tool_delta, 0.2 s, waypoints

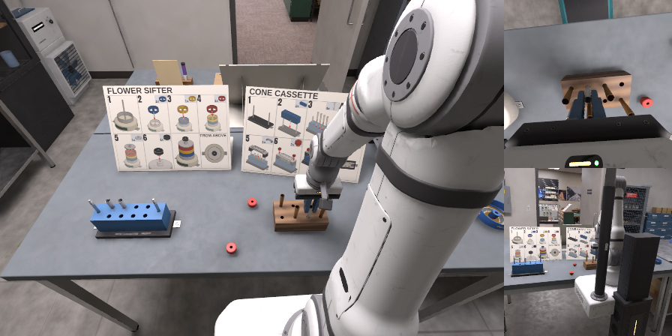R 165 587 390, 0 100 0, -100 0 -2, 12. Base. Camera 684, 0 73 68, 100 0 0

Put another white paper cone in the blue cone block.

R500500500500500500497 B500500500
